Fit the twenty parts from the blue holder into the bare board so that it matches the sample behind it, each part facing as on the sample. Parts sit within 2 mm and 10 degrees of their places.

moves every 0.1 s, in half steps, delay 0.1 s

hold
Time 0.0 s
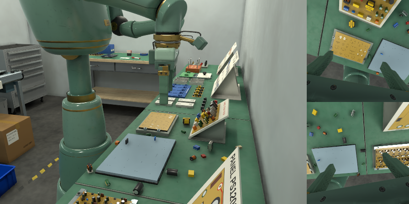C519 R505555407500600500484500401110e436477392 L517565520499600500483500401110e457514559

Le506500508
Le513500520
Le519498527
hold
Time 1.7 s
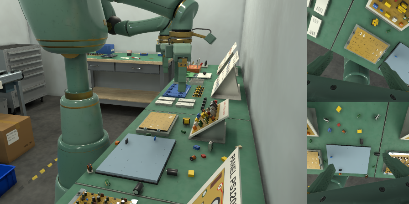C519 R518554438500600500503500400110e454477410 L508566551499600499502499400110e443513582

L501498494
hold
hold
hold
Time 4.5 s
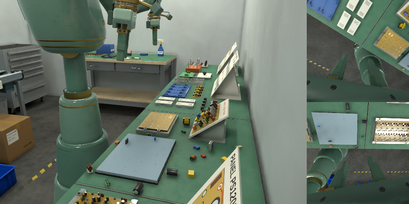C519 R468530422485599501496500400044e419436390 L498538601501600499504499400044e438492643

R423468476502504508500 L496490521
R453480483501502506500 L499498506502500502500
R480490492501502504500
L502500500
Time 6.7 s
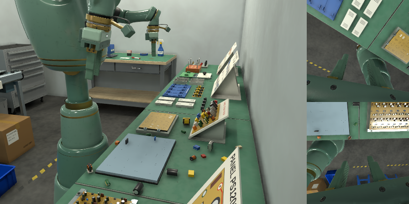C519 R454546417480598502492500400044e417443393 L497559605500600500504500400044e441504650

R500542500e507536503 L500542500e503536505
R500544500e509538502 L498544500e503538505
R500542500e509538502 L498544500e503538505
R500542500e509538502 L500542500e503536503
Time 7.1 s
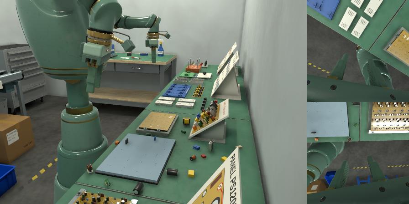C519 R454555417480598502492500400044e418451393 L497568605500600500504500400044e441512651

R500538500e509534502 L500538500e503534503
R500538500500500500500e509532502 L500538500e503534503
R498538500e509532502 L500538500e503534505
R498538500e509532502 L500538500e503534505
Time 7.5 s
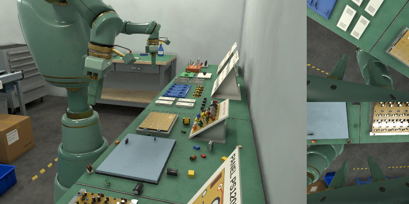C519 R454564417480598502492500400044e420458394 L497576605500600500504500400044e442519651

R500538500e509532502 L500538500e503534505
R500540500e511534502 L500540500e503534505
R500540500e511532504 L498540500e503536505
R500540500e511532504 L498540500e503536505
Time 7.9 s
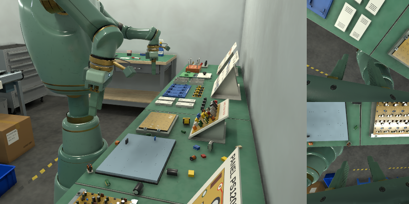C519 R454572417480598502492500400044e421465394 L497585605500600500504500400044e443526652

R500540502e511532504 L500540500e505536505
R498540500e511532504 L500540500e505536505
R498540500e511532504 L500542500e505536505
R500540500e513532505 L500542500e505536505
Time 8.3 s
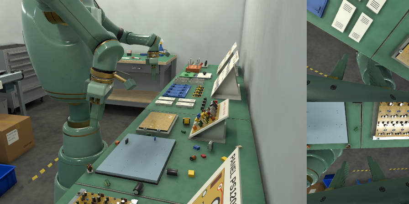C519 R454581417480598502492500400044e424471395 L497593605500600500504500400044e444534653

R500540500e513530505 L500540500e505536505
R500540500e515530505 L500540500e505536505
R500540500e516528507 L500538500e505534505
R500534500e516522509 L498534500e506532507
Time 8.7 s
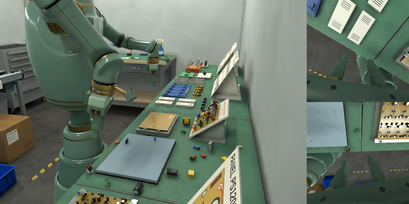C519 R454589418480598502492500400044e427477396 L497602605500600500504500400044e445541654

R500526500e513514514 L498526500e506528509
R498518500e513508512 L500518500e506516507
Re512500508
hold
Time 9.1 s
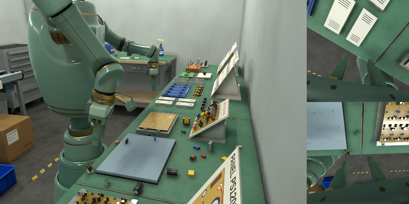C519 R454594418480598502492500400044e429479399 L497607605500600500504500400044e446545655

hold
hold
hold
R503502505500496500477
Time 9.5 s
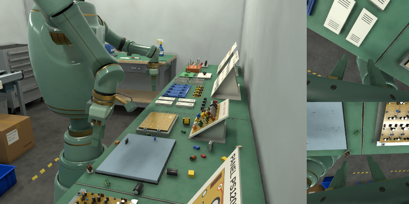C519 R454594417480598502492500400044e430479399 L497607605500600500504500400044e446545655

R510506516502490498500
R524512538503478497500
R539520559507466494500
R552528579509454492500
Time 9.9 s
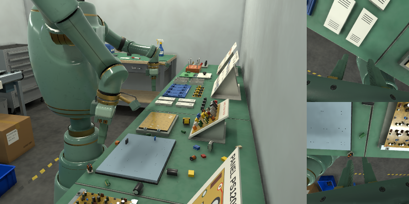C519 R458597425482598501507503400021e432486396 L497607605500600500504500400044e446545655

R560532589509446492500
R560530591508446490500
R559528584506450491500e482726500
R559528584506450491500e497722533
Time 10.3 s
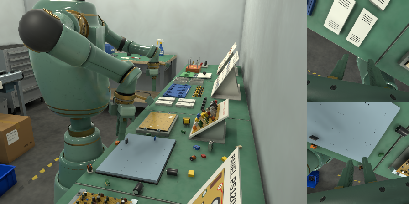C519 R470603443487599501543507410021e431523391 L497607605500600500504500400044e446545655

R565530592506446489500
R566534596504444489500
R568532598502442489500
R566532598502442491500
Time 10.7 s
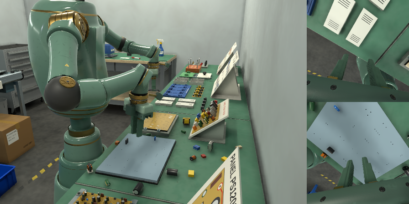C519 R484609462494600501575505434021e441556406 L497607605500600500504500400044e446545655

R563532595502442491500
R554528582502450491500e546562580
R543522568500460492500
R528524543501472494500
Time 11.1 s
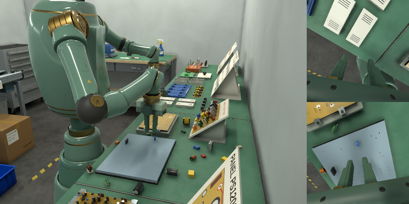C519 R496615480499600500594501465021e452570423 L497607605500600500504500400044e446545655

R515528521
R503528505500494498500
R498522500
R498512500
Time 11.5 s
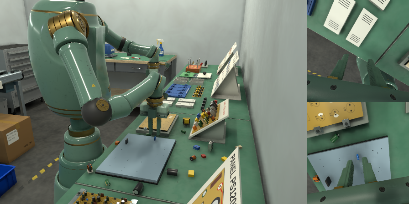C519 R498620483500600500596500471021e452573426 L497607605500600500504500400044e446545655

hold
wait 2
R500500500
R500502502
R503504503
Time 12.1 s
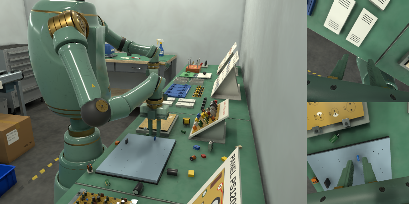C519 R498621483500600500596500471021e451573427 L497607605500600500504500400044e446545655

R502506502
R502508502
R500510500
R498510500
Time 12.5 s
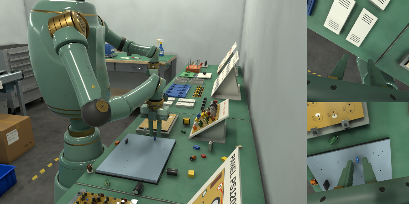C519 R498622484500600500596500471021e451574428 L497607605500600500504500400044e446545655

R500510500
R500512500
R500512500
R498508500
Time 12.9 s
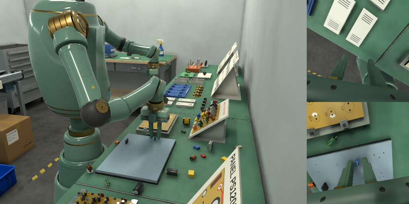C519 R498625484500600500596500471021e450574428 L497607605500600500504500400044e446545655

hold
hold
R500498500502500500485
hold
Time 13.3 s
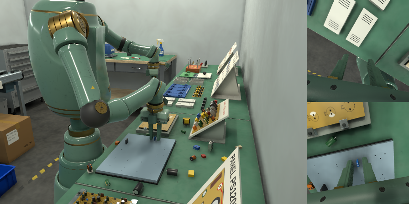C519 R498626484500600500596500471021e450574428 L497607605500600500504500400044e446545655

hold
hold
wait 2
R500492500
R498482500
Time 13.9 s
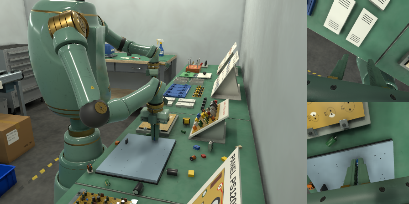C519 R498625484501600501596500471004e450574428 L497607605500600500504500400044e446545655

R498470511
R498464527
R498472558e529510541
R496486587e535520566
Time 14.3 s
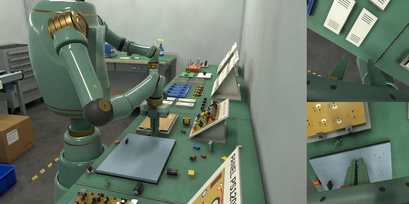C519 R498619490501600501596500471004e454574431 L497607605500600500504500400044e446545655

R495492610e541522585
R493492622e543518597
R492492626e539514604
R493492628e534508609
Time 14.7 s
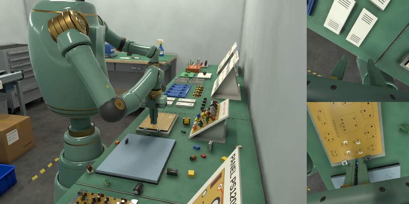C519 R497617514500600501596500471004e463578451 L497607605500600500504500400044e446545655

R494492626e527502609
R493492622502502500500e521496608
R494494604
R495496581
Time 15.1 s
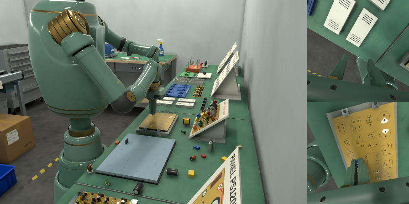C519 R495616539500600500596500471004e468577473 L497607605500600500504500400044e446545655

R498500547
R498506521
R499510504
hold
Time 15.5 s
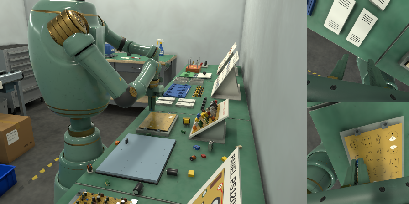C519 R495617546501600501596500471004e468576479 L497607605500600500504500400044e446545655

R500504498
hold
hold
hold
R500502500
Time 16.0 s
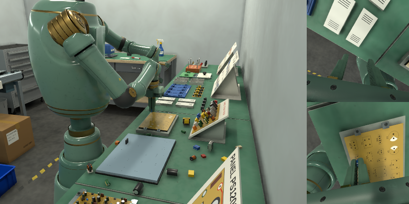C519 R495617545501600501596500471004e468577478 L497607605500600500504500400044e446545655

R498506500
R498508500
R498510498
R500510498
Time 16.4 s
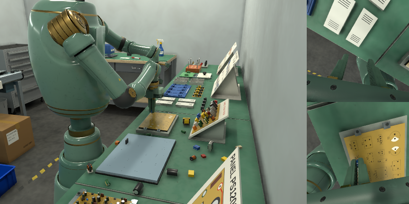C519 R495619546501600501596500471004e467577478 L497607605500600500504500400044e446545655

R500510500
R500508500
R500506500
R500504500
